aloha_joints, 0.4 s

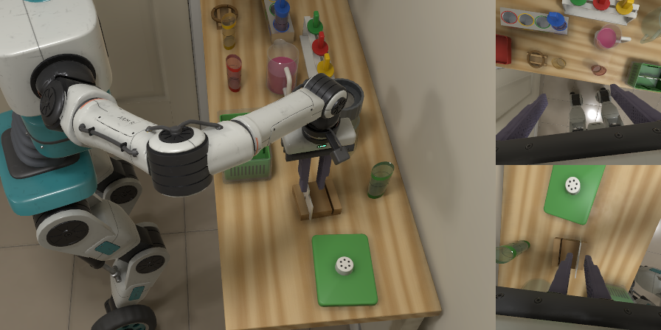R joints -39 118 30 96 -70 75 -57, 445 -427 108, 1 0 -100, -98 22 -1, 24. L joints 127 19 -100 84 -56 97 -116, 436 62 290, 0 0 -100, 0 -100 0, 128. Torso joints 340. Base. Camera 43 -1018 1118, 24 54 -80, 92 -40 0
[2.214, 0.327, -1.737, 1.462, -0.974, 1.689, -2.022, 1.00, -0.687, 2.066, 0.525, 1.681, -1.216, 1.316, -0.999, 0.19, 0.340, 0.000, 0.000, 0.000]

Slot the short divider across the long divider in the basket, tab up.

[2.214, 0.327, -1.737, 1.463, -0.974, 1.689, -2.021, 1.00, -0.775, 2.066, 0.497, 1.695, -1.252, 1.205, -0.984, 0.19, 0.340, 0.000, 0.000, 0.000]
